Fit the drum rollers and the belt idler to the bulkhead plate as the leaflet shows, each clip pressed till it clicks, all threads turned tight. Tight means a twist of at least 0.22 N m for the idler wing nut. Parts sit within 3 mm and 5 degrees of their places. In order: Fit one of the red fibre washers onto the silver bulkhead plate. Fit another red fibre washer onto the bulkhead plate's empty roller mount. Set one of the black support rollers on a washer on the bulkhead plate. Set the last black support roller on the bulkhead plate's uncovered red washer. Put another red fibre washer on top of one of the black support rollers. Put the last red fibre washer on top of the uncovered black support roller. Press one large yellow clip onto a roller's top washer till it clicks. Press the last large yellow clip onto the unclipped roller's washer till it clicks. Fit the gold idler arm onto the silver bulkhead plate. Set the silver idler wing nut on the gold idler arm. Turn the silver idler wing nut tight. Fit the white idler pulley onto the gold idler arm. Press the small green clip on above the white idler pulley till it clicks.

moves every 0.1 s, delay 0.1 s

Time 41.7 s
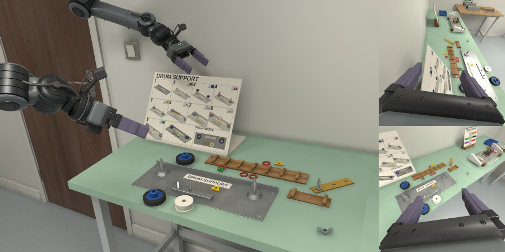C523 R461580440575558532550481415094e346512386 L502574571567554449436506423094e386510621

hold
L502501490501499501500
L506503475502498503500
L507505462503498505500
L505507455503497506500
L501510452503496507500
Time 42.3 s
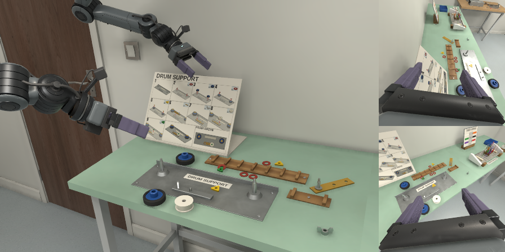C523 R461580440575558532550481415094e346512386 L504576559565559452438506422094e389514618

L496513451504496507500e508526473
L492516452504497507500e504526469
L488518453503497507500e504521472
L485519456503497506500e511514484
L482521457503497506500e521509495
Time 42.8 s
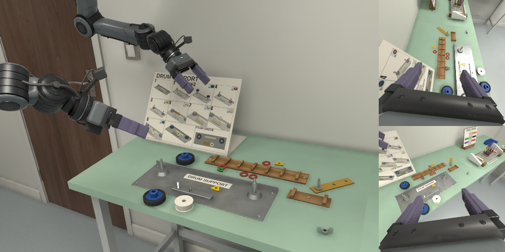C523 R461580440575558532550481415094e346511386 L501584532560570461443503418094e394527604

L480525460503497507500e527508498
L478528463503496507500e530508495
L476531468503496507500e530507493
L475533474503497507500e530506493
L478532482503498506500e525505493
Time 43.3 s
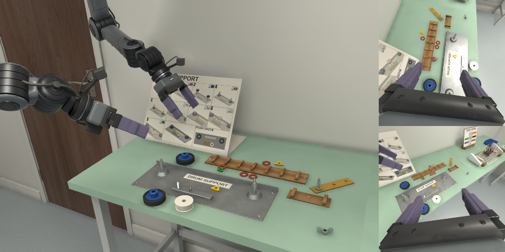C523 R461580440575558532550481415094e346511386 L489600512553579469448501414094e408532601

L482527490502498505500e518504494
L489517495e510502497
L496507498e504501499
L499501499
hold
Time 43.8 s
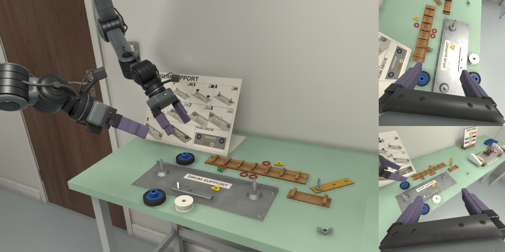C523 R461580440575558532550481415094e346512386 L482610508549583472450500413094e417534598

hold
B500499502
B501498506
B502496513
B504493520
B505491526
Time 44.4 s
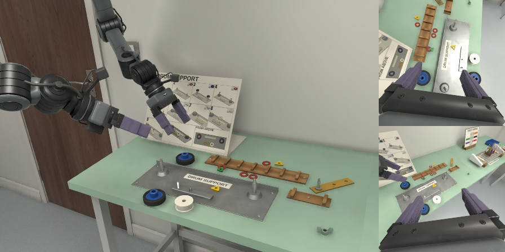C523 R463580441575558533552481416094e348512385 L482610509549583473452500412094e415534598

B506489532
B507487539
B508485545
B509484549
B510482554
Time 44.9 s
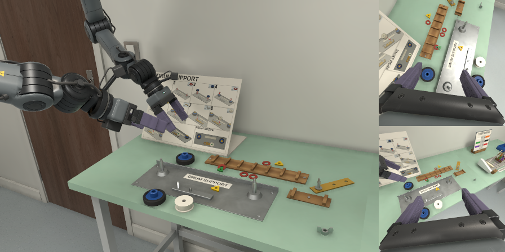C523 R471580446569558543562481424094e365512375 L481610516552583480464500407094e403534595

B511480560
B511479564
B512478568
B513477571
B514475575
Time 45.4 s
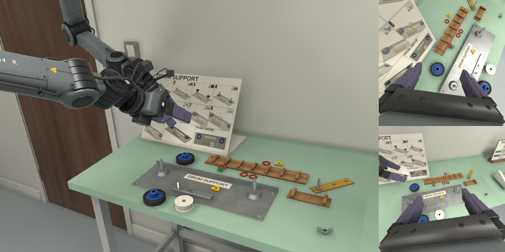C523 R483580456559558556577481439094e398512364 L478610526555583491484500401094e383534587

B515474577
B516474579
B516474581
B515473582
B515473583
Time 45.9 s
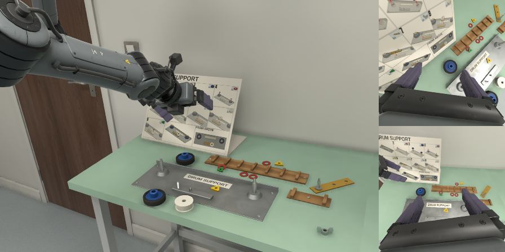C523 R496580473540558571591481464094e442512361 L471610539556583508514500401094e362534569

B516473583
B516473583
B516473582
B515474580
B515475578
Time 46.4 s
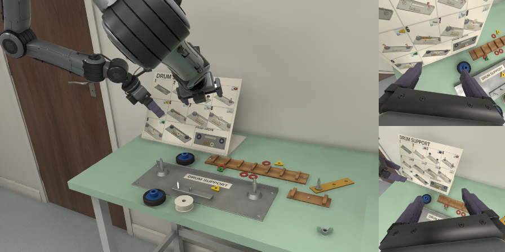C523 R503580498513558581598481498094e488512372 L457610552550583526547500412094e345534544

B515475576
B514476574
B513477570
B512478566
B511480562
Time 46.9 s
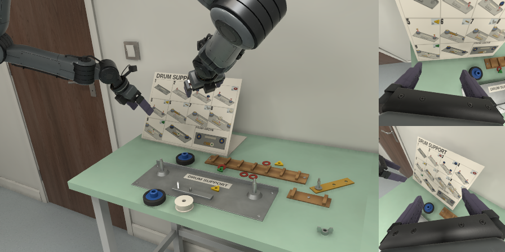C523 R503580520489558581595481526094e524512394 L443610558540583539570500429094e338534519

B510481557
B510483552
B509484547
B507486542
B506488536
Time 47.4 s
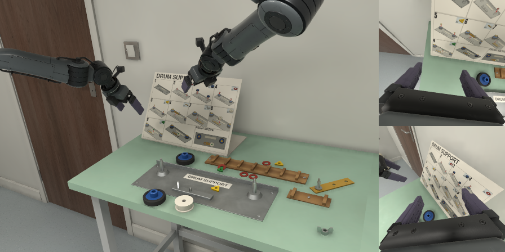C523 R498580535472558577587481545094e546512417 L432610560531583547584500446094e338534499

B505490529
B504492523
B503495517
B502497510
hold
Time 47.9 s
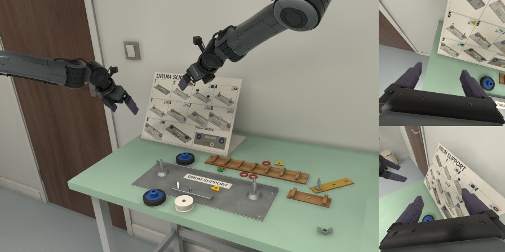C523 R495580542464558573582481555094e555512430 L427610560525583550589500455094e339534489

hold
hold
hold
hold
R518505493497509500460
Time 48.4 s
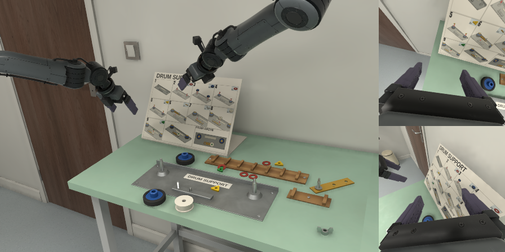C523 R495580543464558573581481555094e555512431 L426610560525583550590500456094e340534489

R536511486494519499460
R545518481493526500460
R548523481492529501500
R548528481491530501460
R548531481491531502467
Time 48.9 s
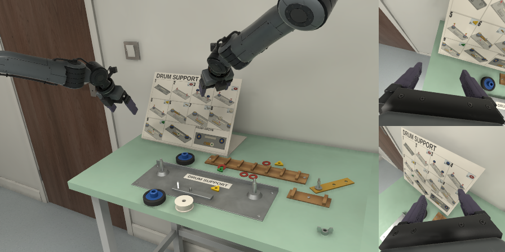C523 R513587536490566575596486525077e555510423 L426610560525583550590500456094e340534489

R544534480492531503500
R543537480492530504500
R541540481493530504500
R538541482493531505500
R534543482494531506500
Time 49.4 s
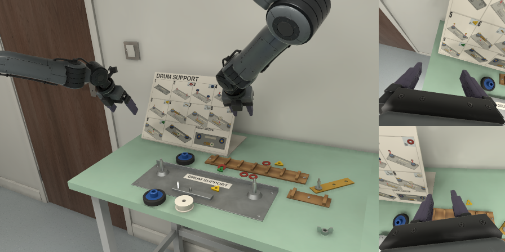C523 R540609524528578556593493464044e549517420 L426610560525583550590500456094e340534489

R532544483495530507500
R528545485496529507500
R523544487496528507500
R514539490497523507500
R509530493499517505500
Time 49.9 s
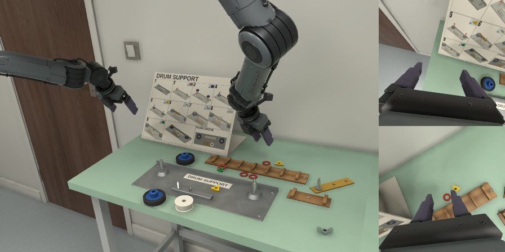C523 R555634516540587529560499420044e537528427 L426610560525583550590500456094e340534489

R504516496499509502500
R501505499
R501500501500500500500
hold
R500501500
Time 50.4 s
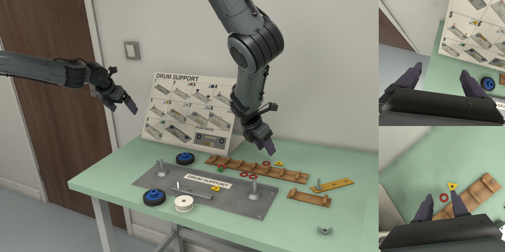C523 R557640514540588524551500414044e531532433 L426610560525583550590500456094e340534489

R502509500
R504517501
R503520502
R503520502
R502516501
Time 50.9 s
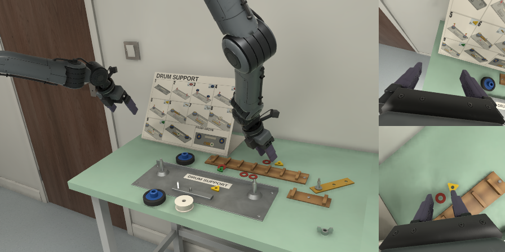C523 R558647515540588524551500414044e529534438 L426610560525583550590500456094e340534489

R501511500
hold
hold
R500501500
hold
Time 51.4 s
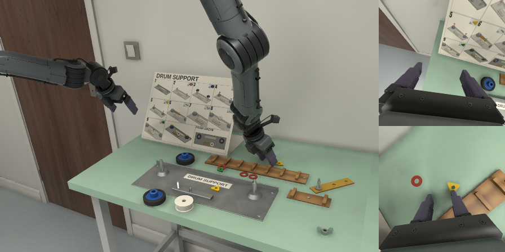C523 R559651515540588524551500414044e526535442 L426610560525583550590500456094e340534489

R500499500
R500486500
R500470500
R501457500e518490467
R501450501
R500450500
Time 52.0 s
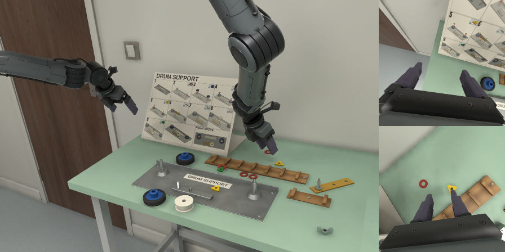C523 R559639515541588524551500414044e532532433 L426610560525583550590500455094e340534489

R501454500
R501465501
R500476501
R500488500
hold
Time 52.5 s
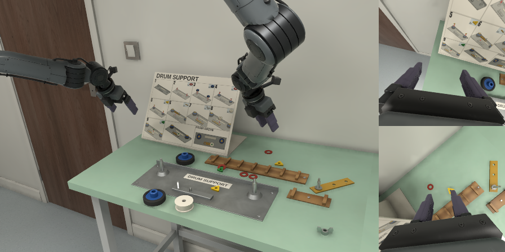C523 R559618515541588524551500414044e539526422 L426610560525583550590500456094e340534489

hold
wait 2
R500504500e498506499 L500504500e500504500
R500511500e498513499 L500512500e500512500
R499519500e499519500 L500519500e500518500
R500524500e499521502 L500524500e501521500
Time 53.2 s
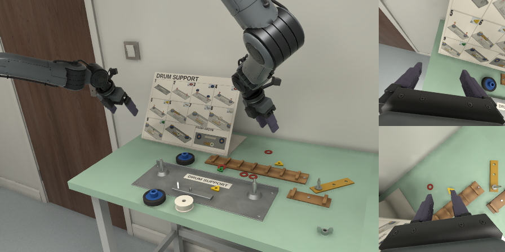C523 R559619515540588524551500414044e538529422 L426612560525583550590500456094e340536489

R500525500e500521502 L500525500e501521500
R500523500e500521501 L500523499e501521500
R500521500e500520500 L500521500e500520500
R500518500e500520499 L500519500e499520500
R500519500e500520499 L500519500e499520500
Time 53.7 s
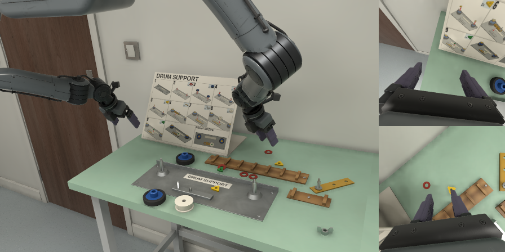C523 R559632515540588524551500414044e538540422 L426625560525583550590500455094e340548489

R501519500e500520500 L500519500e499520500
R500517500e501519499 L500516500e499519500
R500510500e501515497 L500510500e498515499
hold
hold
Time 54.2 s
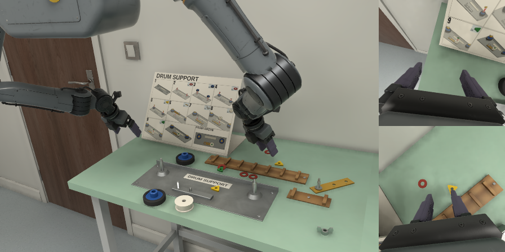C523 R559641515541588524551500414044e538551422 L426634560525583550590500456094e340558489

hold
hold
L500500500
R501497505500498500500
R503492516501494499500
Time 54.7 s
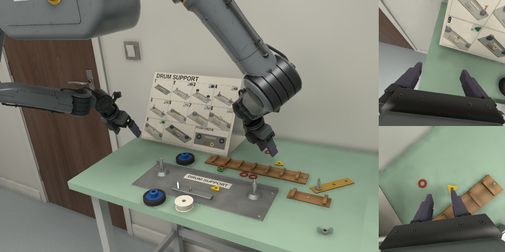C523 R559641515540588524551500414044e538551421 L426634560525583550590500456094e340558489

R506490527502490498500
R507493534502487498500
R506497534501487498500
R505502527501489498500
R504504517501493499500
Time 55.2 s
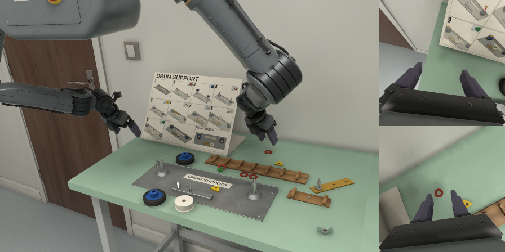C523 R562638531538586534568500426044e541550430 L426634560525583550590500456094e340558489

R502502507501497500500
hold
hold
hold
R501510502
R503520505
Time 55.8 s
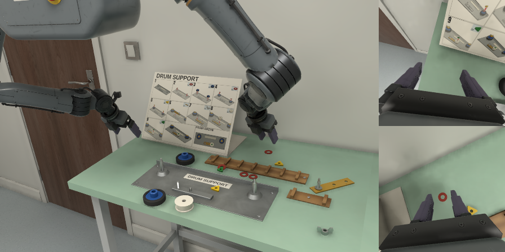C523 R563639534536586537571500429044e541550433 L426634560525583550590500456094e340558489

R503523506
R503521505
R502517502
R501512501
R500506500
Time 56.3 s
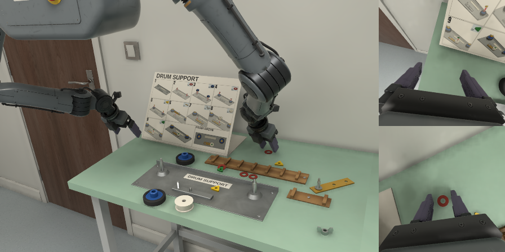C523 R564649536536586537571500429044e538552441 L426634560525583550590500456094e340558489

R500502500
hold
R500501500500499500500
R500501500500499500483
R500501500500500500500
hold
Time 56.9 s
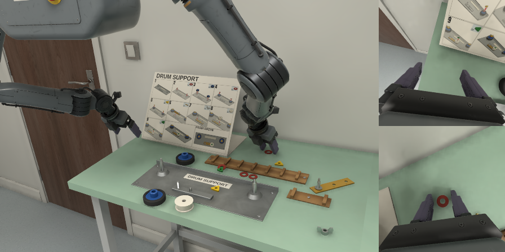C523 R564651536536586537571500430044e537553441 L426634560525583550590500456094e340558489

hold
hold
hold
R500501500500500500497
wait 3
R498488495
